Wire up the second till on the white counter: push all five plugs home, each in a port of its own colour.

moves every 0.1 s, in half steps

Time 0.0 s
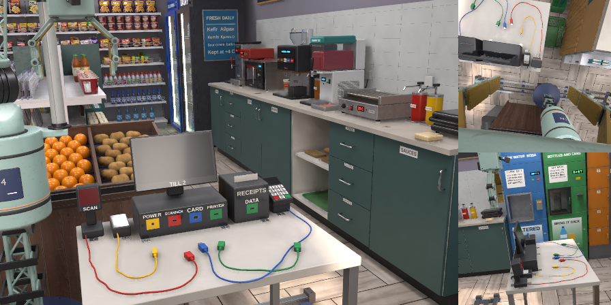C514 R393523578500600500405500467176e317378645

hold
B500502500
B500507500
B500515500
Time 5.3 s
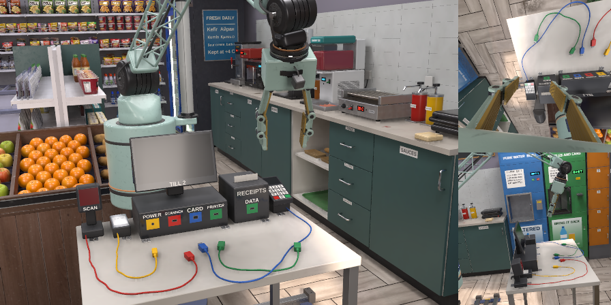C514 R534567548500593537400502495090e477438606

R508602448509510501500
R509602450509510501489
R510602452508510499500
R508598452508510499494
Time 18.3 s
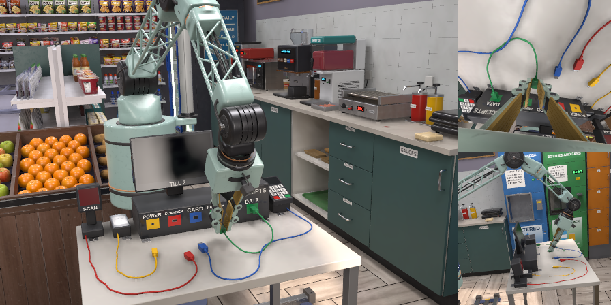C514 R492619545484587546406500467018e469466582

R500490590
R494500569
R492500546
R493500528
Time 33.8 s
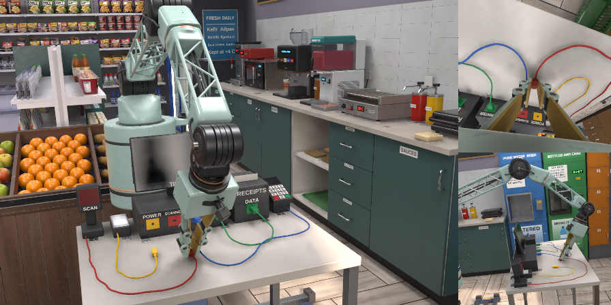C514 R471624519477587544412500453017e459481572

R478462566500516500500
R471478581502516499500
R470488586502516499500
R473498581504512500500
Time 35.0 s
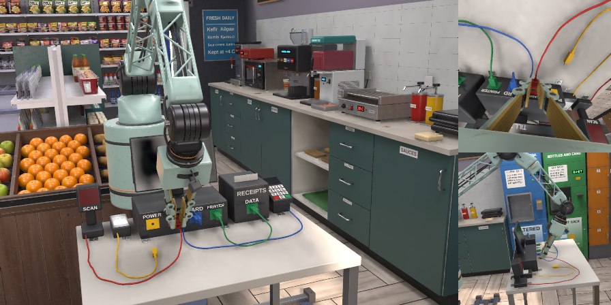C514 R461619549483587546406500467017e451455582

hold
hold
R498502505
R497502510
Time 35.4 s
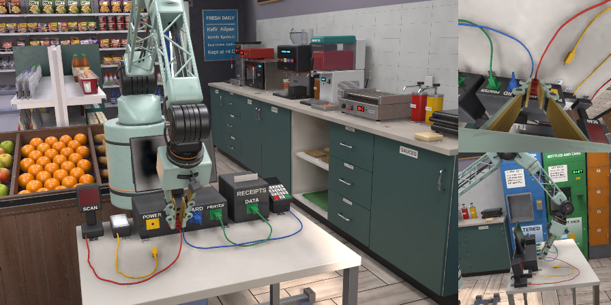C514 R460619549483587547406500467017e451455582

R497500510
R497498510
R497500510
R496500512
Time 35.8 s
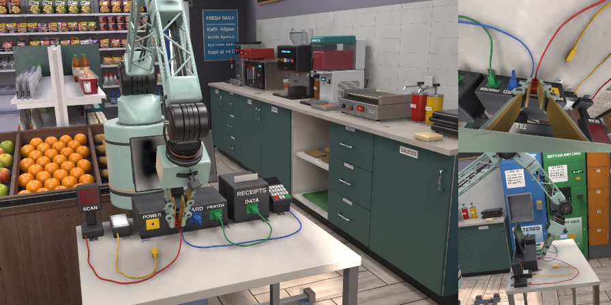C514 R460619551483587546406500467017e451454583

R494500513
R494502517
R494502517
R494502519
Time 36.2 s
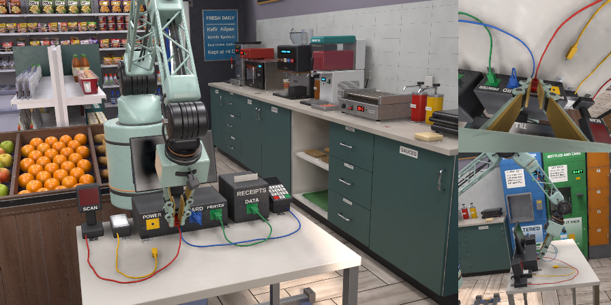C514 R459619552484588546406500467017e451452584

R495502515
hold
hold
R498502505
R501502497
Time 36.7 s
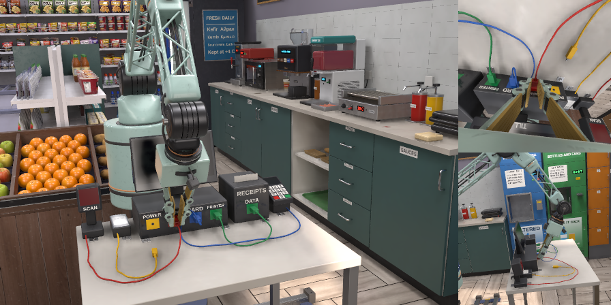C514 R459619552483587546406500467017e451452584

hold
R501500497
R501500497
hold
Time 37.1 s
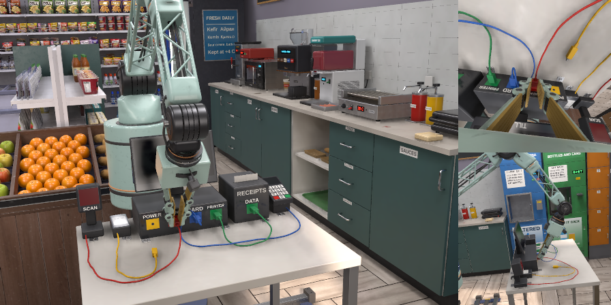C514 R459619552483587547406500467017e451453583

R501500497499500498517
hold
hold
hold
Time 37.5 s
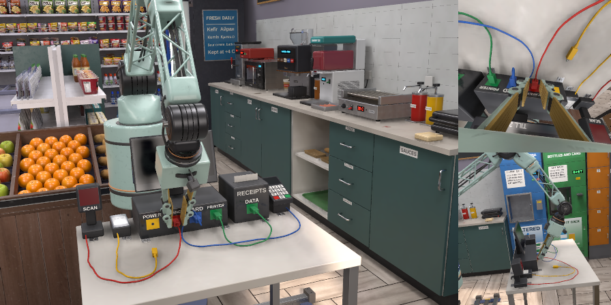C514 R459619552484587547406500467034e451453583

hold
hold
R501498497
R502482489
R503466475500500500504
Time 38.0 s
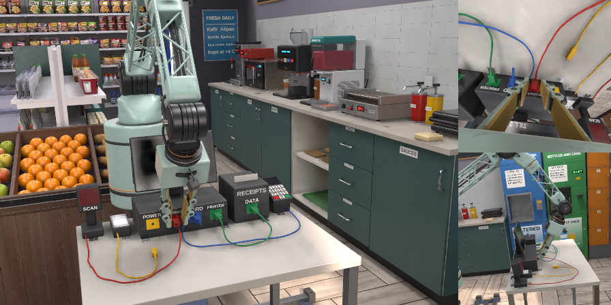C514 R460618551484587547406500467034e450453583

R498460449500504500500
R488470428500506500506
R476486413503508501500
R471500411501508502503
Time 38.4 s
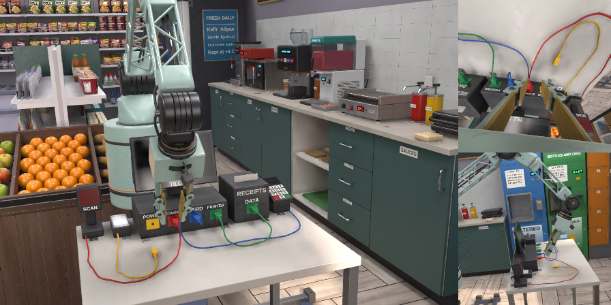C514 R458611538485587547405500470040e447456580

R468508409500510500500
R469510411500510500500
R471516428498508501500
R477524451498506501500
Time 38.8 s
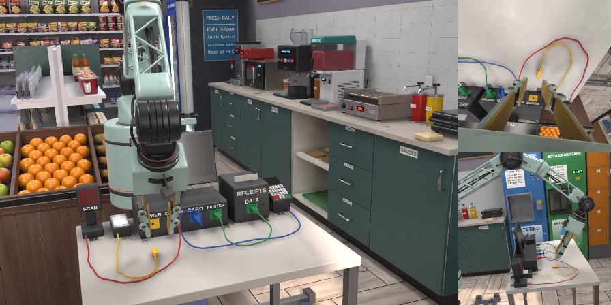C514 R451612520488586549403500477043e440469571

R486524480
R492524496
R500516504
hold
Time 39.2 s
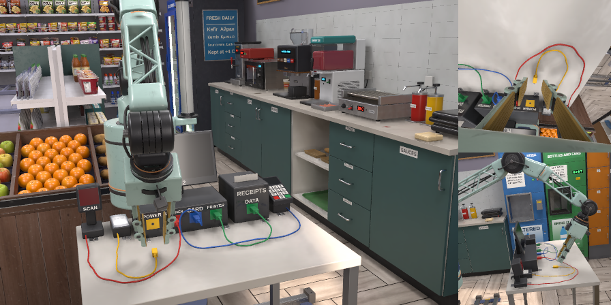C514 R450617518489586549402500478043e439474569

hold
hold
R495520510500500500487
R493538522500500500485
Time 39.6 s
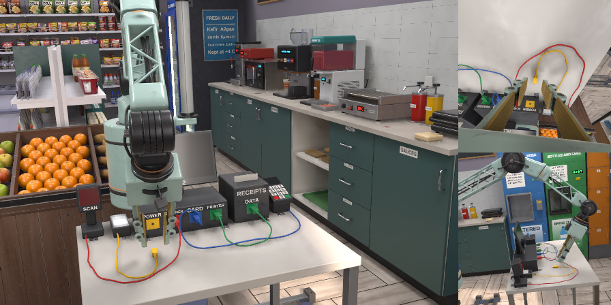C514 R450617518489587549402500478043e439473569

R492548529
R494540524
R496528517
R497518510
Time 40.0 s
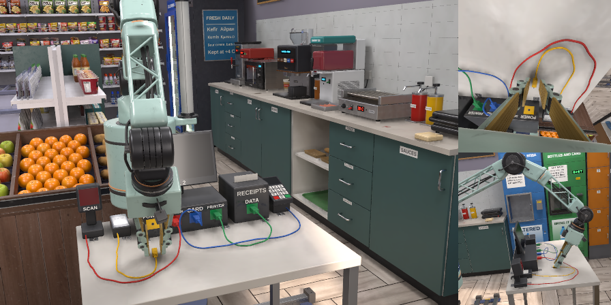C514 R448626523489586549402500478028e439475569

hold
R501504502
hold
R500500500500500500472
